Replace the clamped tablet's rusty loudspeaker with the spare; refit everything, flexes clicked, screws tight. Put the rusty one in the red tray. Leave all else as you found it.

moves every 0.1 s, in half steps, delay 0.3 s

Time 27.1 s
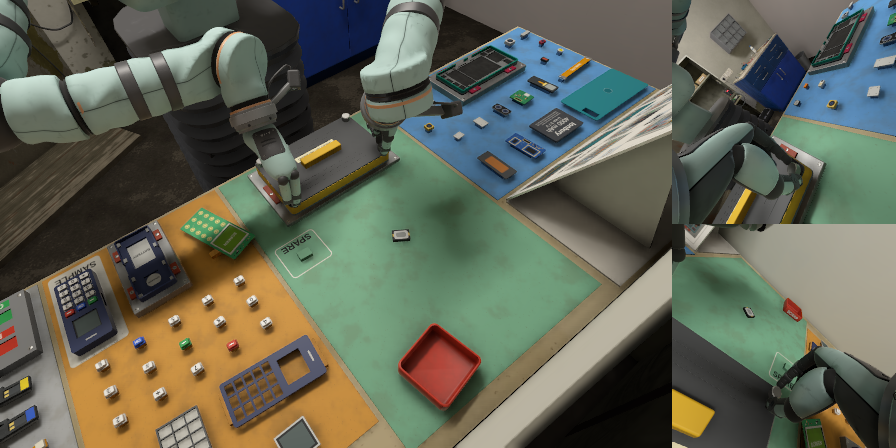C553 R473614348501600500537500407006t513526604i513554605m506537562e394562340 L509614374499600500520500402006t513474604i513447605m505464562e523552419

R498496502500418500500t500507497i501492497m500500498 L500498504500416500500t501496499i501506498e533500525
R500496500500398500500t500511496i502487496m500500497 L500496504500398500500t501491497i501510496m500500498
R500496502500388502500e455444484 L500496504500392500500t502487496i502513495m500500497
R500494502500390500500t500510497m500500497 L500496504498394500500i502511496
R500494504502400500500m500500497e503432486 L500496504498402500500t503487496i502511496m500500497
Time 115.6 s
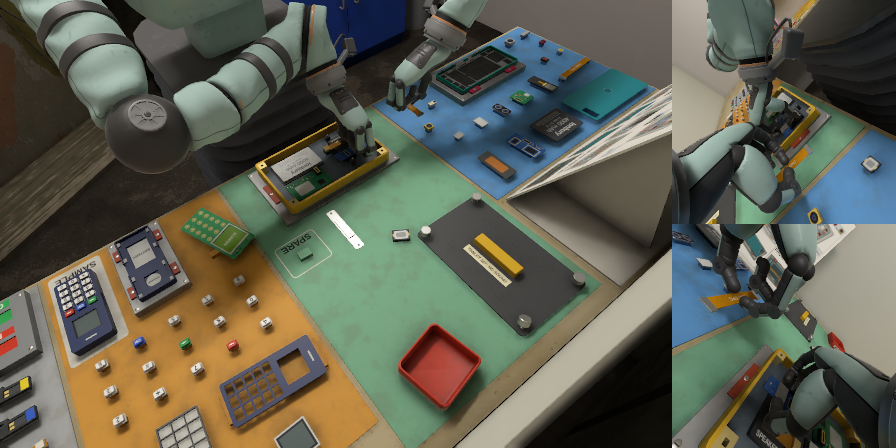C553 R499621378500600500557500418014t514521590i514558591m505536562e438573339 L522611391500600500582500557001t515472590i516454592m505464558e572537461

Rt500505500i500495500
hold
Ri500495500
Rt500497500i501495500
Rt500499499i500499499
Rt501503498i501496498m500500499
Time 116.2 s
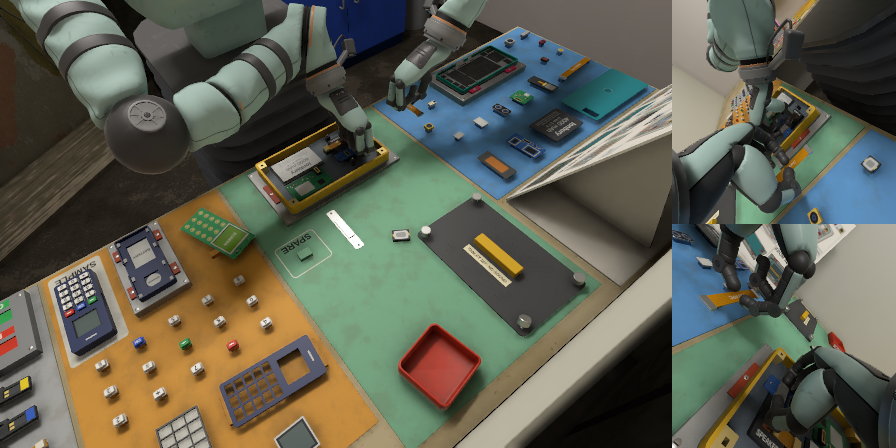C553 R498621378500600500557500418008t514524591i515554591m505536562e438573339 L522611391500600500582500557001t515472590i516454592m505464558e572537461

Rt501508497i501494496m500500497
Rt500508497i501493496
Rt500509497i501491496m500500497
R498494500m500500497
R498492500i502491496
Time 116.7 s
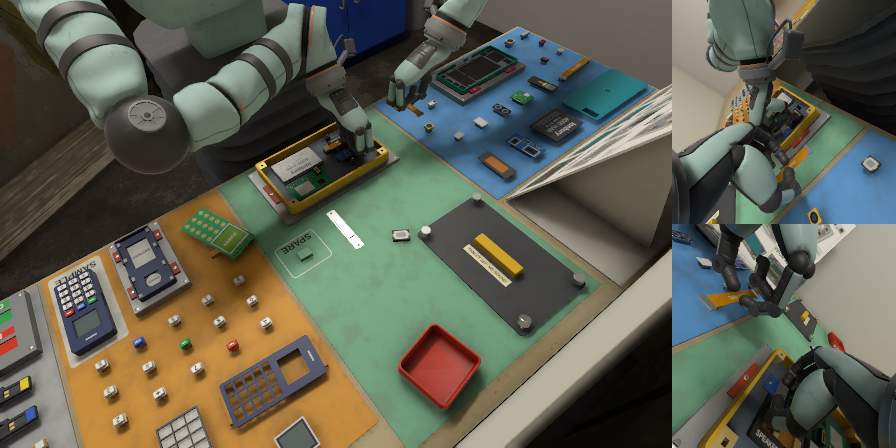C553 R498621378500600500557500418008t515524590i515552591m505536560e438573339 L522611391500600500582500557001t515472590i516454592m505464558e572537461

R498490500t501509496m500500497
R498488500
R496486502
R496484502m500500498
R498484500
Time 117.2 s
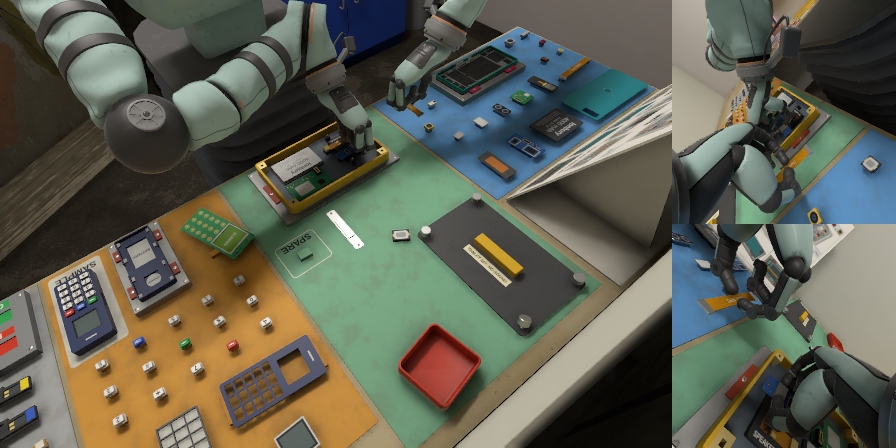C553 R499619378500600500557500418007t515524591i516552591m506536555e438573339 L522611391500600500582500557001t515472590i516454592m505464558e572537461

R498490500
hold
Rm500501499
hold
R498496500
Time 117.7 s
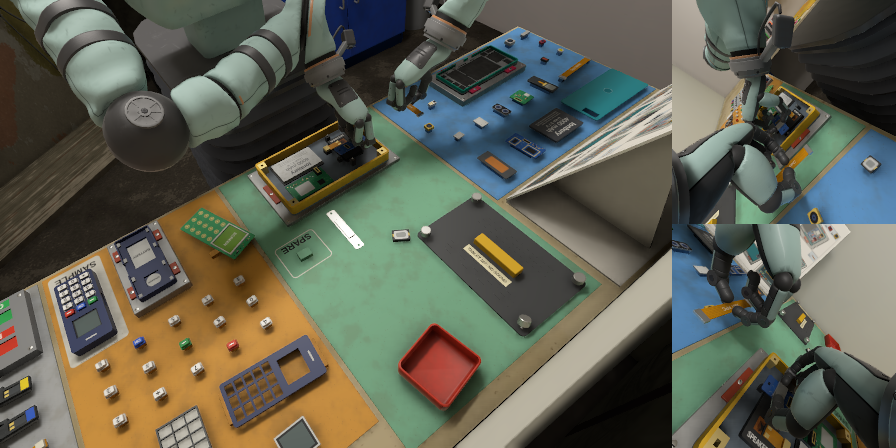C553 R498617378500600500557500418007t515524591i516552591m506537553e438572339 L522611391500600500582500557001t515472590i516454592m505464558e572537461

R500488490500492500500
R503480476500480500500
R508486450500462500500
R515494427502446500500
R519496417502438500500e430446443
R519498417500434498500e436444450 Lt501495499
R515508427500440498500
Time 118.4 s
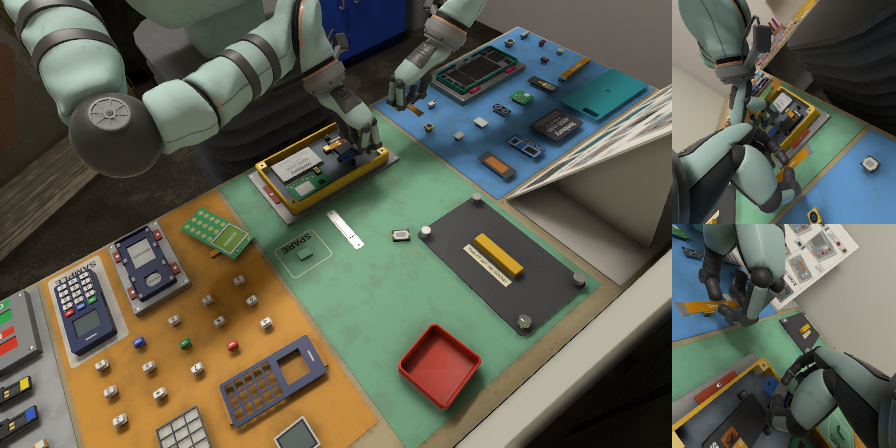C553 R501615368499600501577501436008t515524591i516552591m506537553e429566330 L522611391500600500582500557001t515472590i516454592m505464558e572537461

R512524440500452498500
R509534462500470498500
R501538484
R498530498
R498520500t501508497i501493497
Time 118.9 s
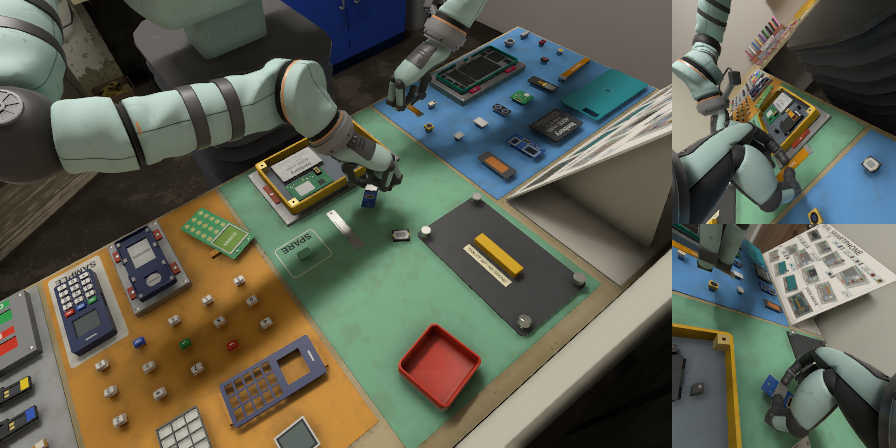C553 R505620350499600500598501479008t515524591i516552591m506537553e417558323 L522611391500600500582500557001t515472591i516454592m505464558e572537461

Rt500503499i500497499
R498500502t500499500i500501500
R498500502t500498500
Rt500497500i500502499
Rt500497501i500503500
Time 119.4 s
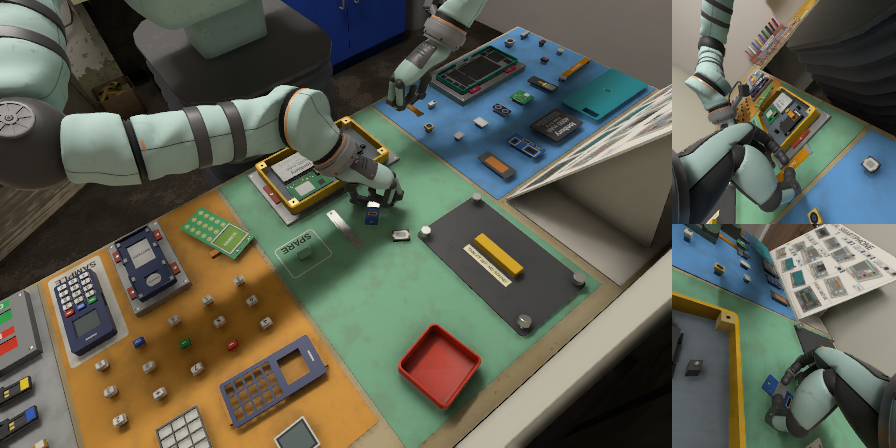C553 R505625349500600500598500479008t515524591i516552592m506537553e417561324 L522611391500600500582500557001t515472591i516454592m505464558e572537461

Rt500496500i500504500
Rt500499500i499504500m500499504
Rm500500505
Rm500500505
Rm500500505
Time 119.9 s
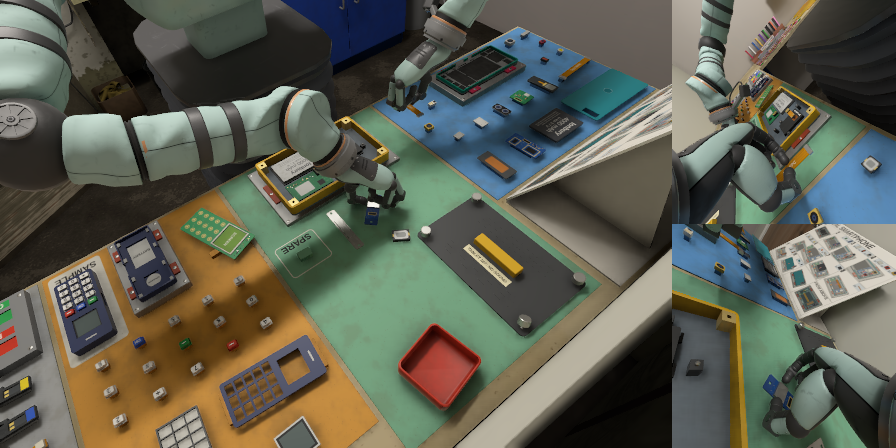C553 R505626349500600500598500479014t515520591i516556591m506537553e417561324 L522611391500600500582500557001t515472591i516454592m505464558e572537461

Ri499500500m500500505
hold
R498494502
R498482502
R496466502t500502500i500498500
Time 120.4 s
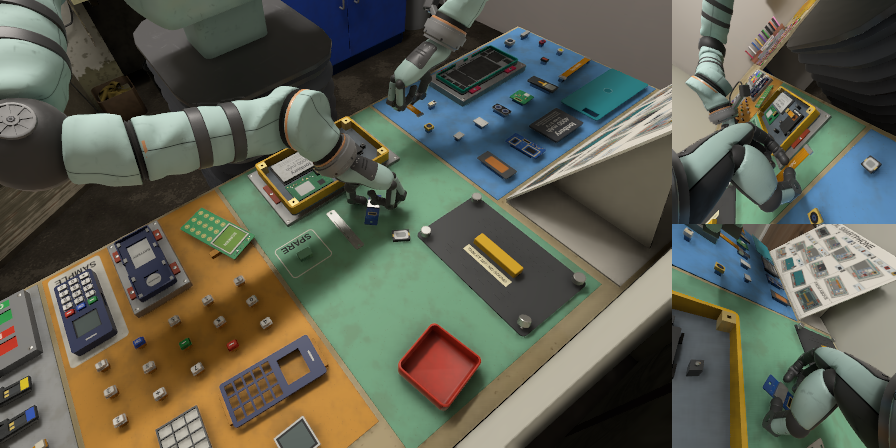C553 R505626349500600500598500479014t514521591i514558591m506537561e417561324 L522611391500600500582500557001t515472591i516454592m505464558e572537461

R488454510500508500500i500499500
R481448525500518500500t500505499i501496499m500500499
R468464547500534500500t500501500i500500501m499500500e510500504
R455484566500548500500t500502499i500497499
R449494576500556500500t500499500i500500501m500500501 Lt501495497i500504498
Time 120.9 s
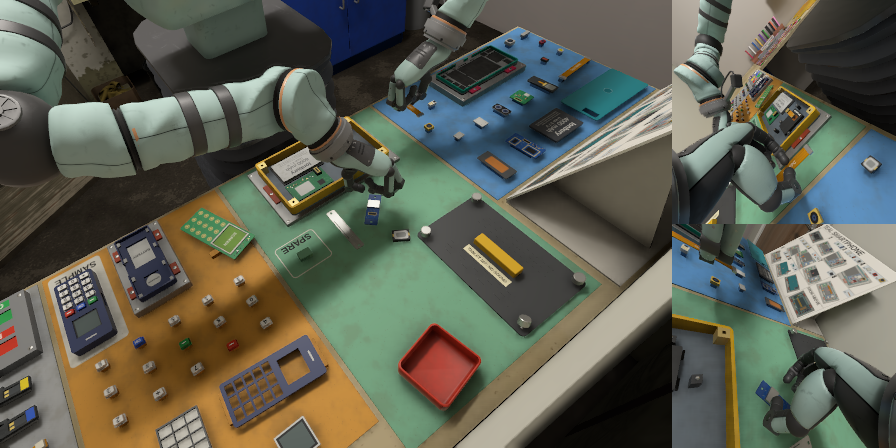C553 R503617352500600500596500473011t515523591i514556591m506537562e417557322 L522611391500600500582500557001t515472591i516454592m505464558e572537461

R447498578500558502500t500501499i500498499
R449498574500554502500t500504498i501495498m500500498
R455498568498548500500t500500501i500500501m500500501
R468504549498534500500t500499501i500501501m500500501
R481510529500520500500m500500501
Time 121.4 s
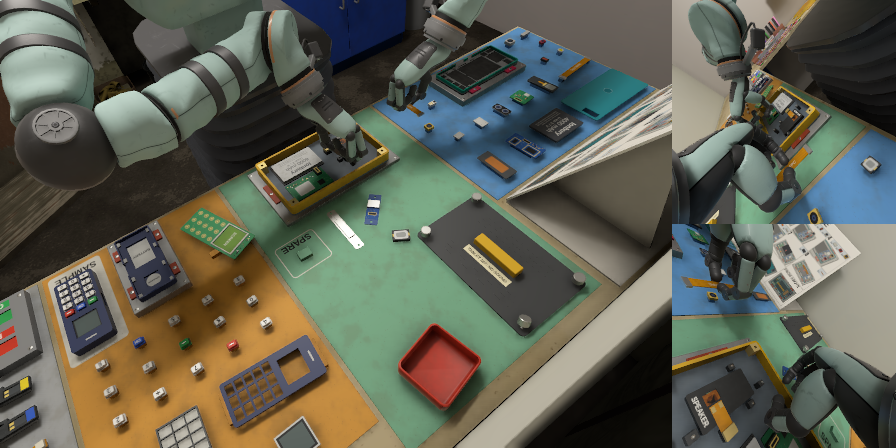C553 R492615369500600501575501434009t514524590i515554591m505537562e423566328 L522611391500600500582500557001t515472591i516454592m505464558e572537461

R491508514500510500500
hold
R496498500
hold
hold
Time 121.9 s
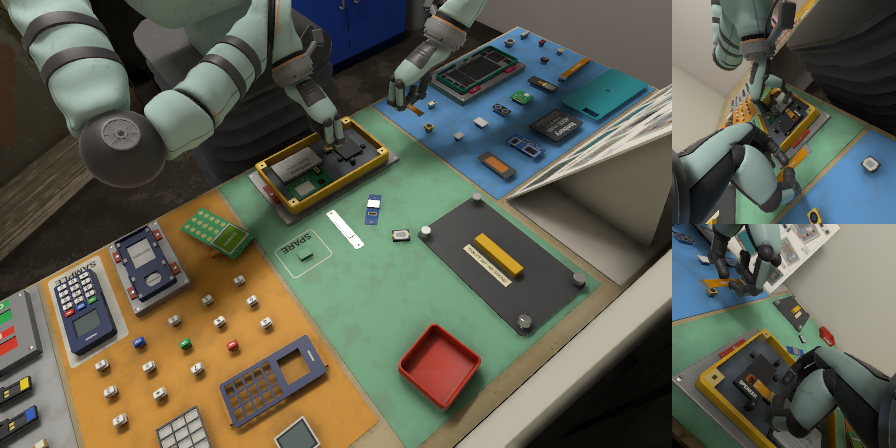C553 R486616379500600500558500418009t514524590i515554592m505537562e430576337 L522611391500600500582500557001t515472591i516454592m505464558e572537461

R498506500
R498514500500502502500
R496516500
R496514500
R498508500
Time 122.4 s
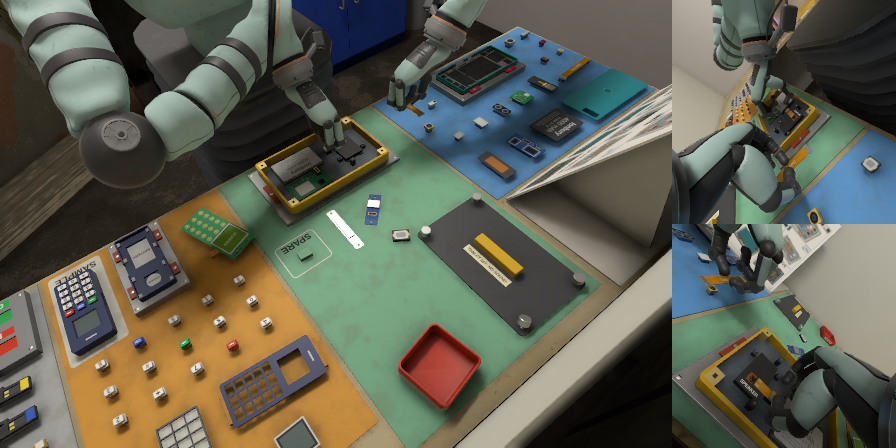C553 R486618378500600500557500418009t514524590i515554592m505537562e430576337 L522611391500600500582500557001t515472591i516454592m505464558e572537461

R498504500
R498502500
hold
hold
R496498502t500502500i500498500
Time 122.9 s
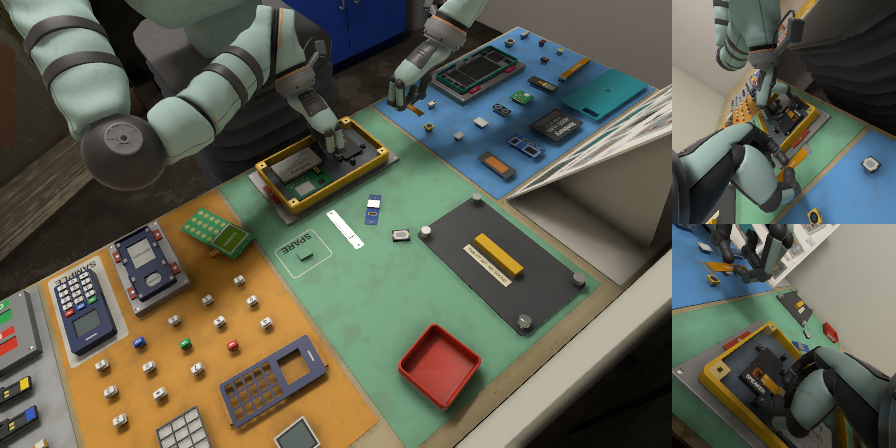C553 R486621378499600500557501418009t514524590i515554592m505537562e429578337 L522611391500600500582500557001t515472591i516454592m505464558e572537461

Rt500505500i500495500
hold
Ri500495500
Rt500497500i501495500
Ri501495500
Ri501495500
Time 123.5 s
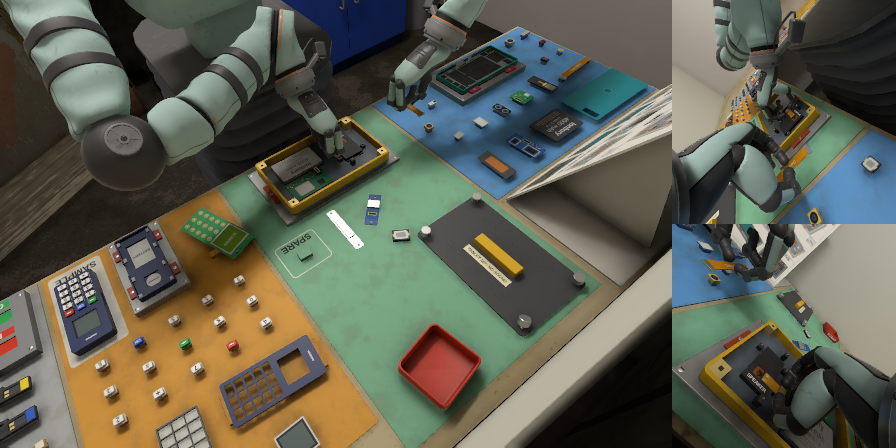C553 R486621378499600500557501418003t514527591i515550592m505537562e429578337 L522611391500600500582500557001t515472591i516454592m505464558e572537461

Rt500501500i500498499
Rt501506498i501496497m500500498
Rt501509496i501493494m500500497
Rt501509496i502491494
Rt501510496i502489494m500500497
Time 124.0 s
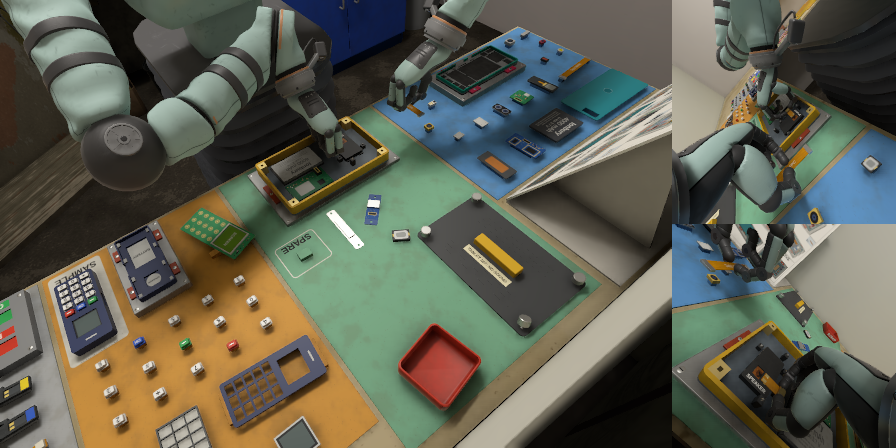C553 R486621378499600500557501418003t514525591i516546592m505537562e429578337 L522611391500600500582500557001t515472591i516454592m505464558e572537461

R498494500
Rm500500497
R498494502t501510495
hold
R498492502m500500498e504492498
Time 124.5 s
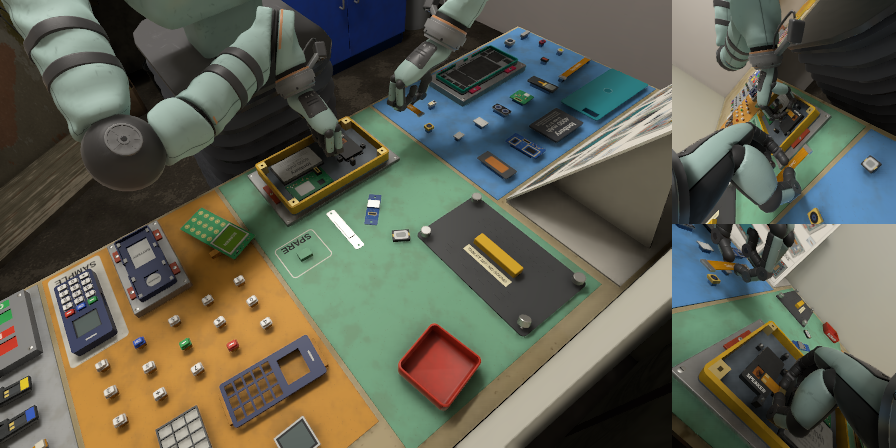C553 R486621378499600500557501418002t515527591i516546592m505537558e429578337 L522611391500600500582500557001t515472591i516454592m505464558e572537461

Re504492496
Rt501511495i502489493m500500498
R496496500
R496494500
Rm500501499
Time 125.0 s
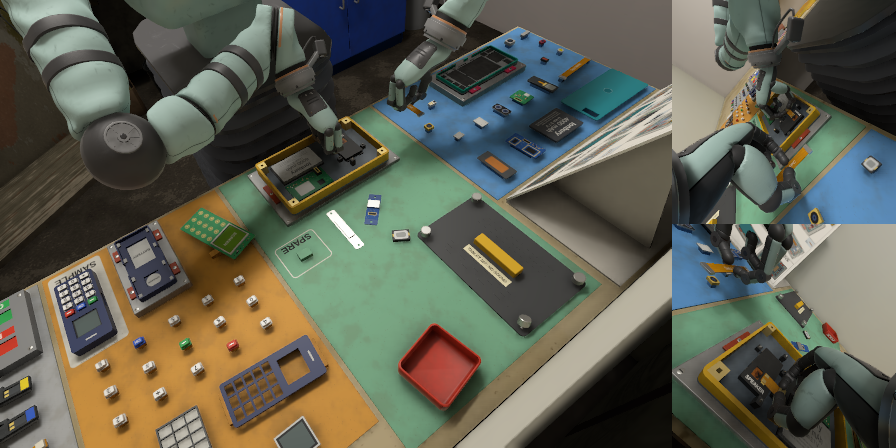C553 R486621378499600500557501418000t515528590i516545592m505537555e429577337 L522611391500600500582500557001t515472591i516454592m505464558e572537461

R498494502
hold
R498494500
hold
hold
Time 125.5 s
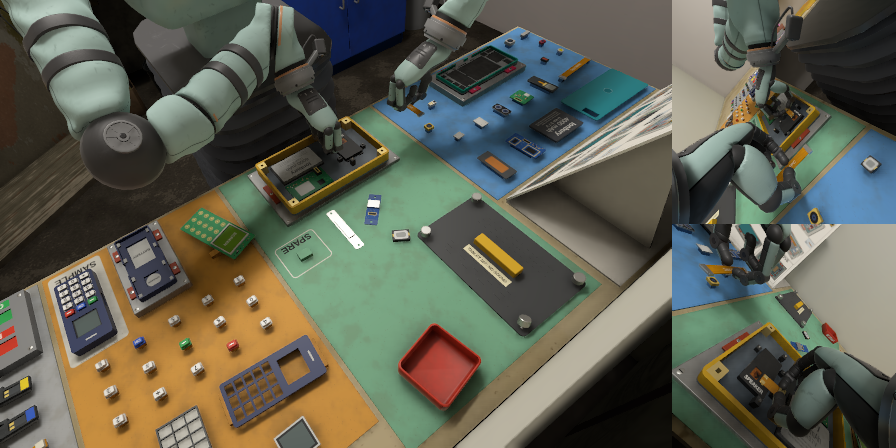C553 R486620378499600500557501418001t514528591i516545592m505538553e429577337 L522611391500600500582500557001t515472591i516454592m505464558e572537461

R496496502
R496494502
R498494500
R498494500
R498494500
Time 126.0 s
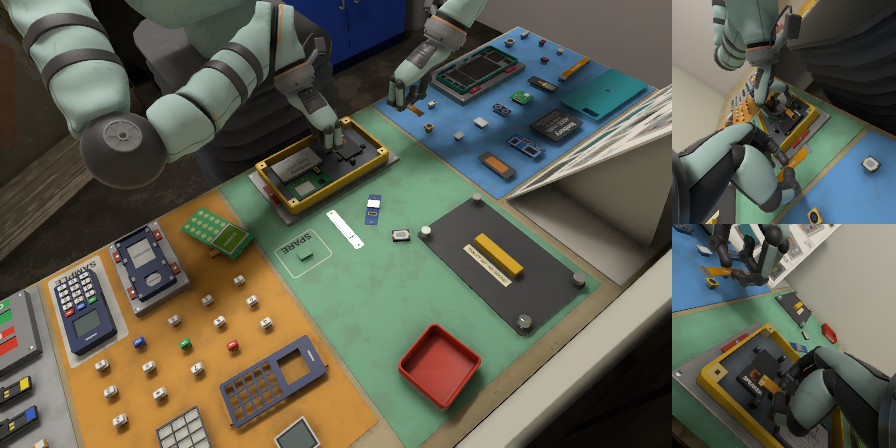C553 R486620378499600500557501418001t514528591i516545592m505538553e430577337 L522611391500600500582500557001t515472591i516454592m505464558e572537461

hold
hold
R496494502
hold
R498494500
